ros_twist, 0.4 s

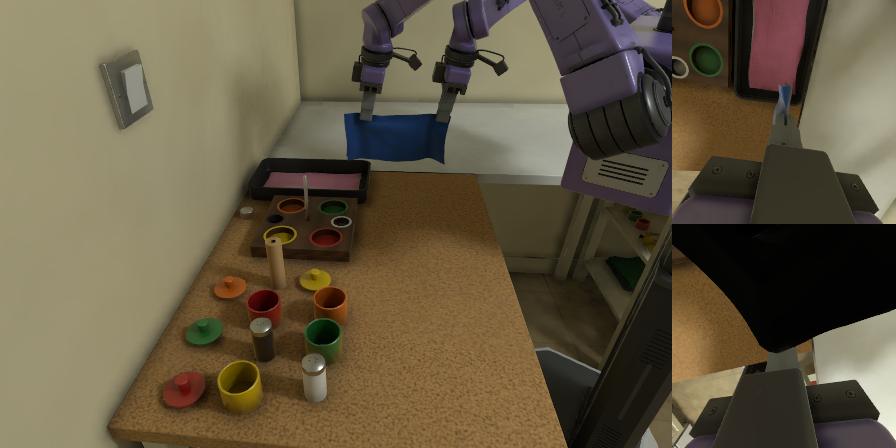R 430 26 192, 19 -1 -98, 51 -85 10, 2. L 582 117 192, 19 -1 -98, 51 -85 11, 2. Base. Camera 8 932 532, 54 -64 -55, -78 -63 -3

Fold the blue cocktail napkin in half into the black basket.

right_twist: {linear: {x: 0.015, y: 0.002, z: 0.002}, angular: {x: 0.00, y: -0.03, z: 0.00}}
right_gripper: {position: 0.002}
left_twist: {linear: {x: 0.013, y: 0.003, z: 0.002}, angular: {x: -0.01, y: -0.03, z: 0.00}}
left_gripper: {position: 0.002}
cmd_vel: {linear: {x: 0.000, y: 0.000}, angular: {z: 0.000}}
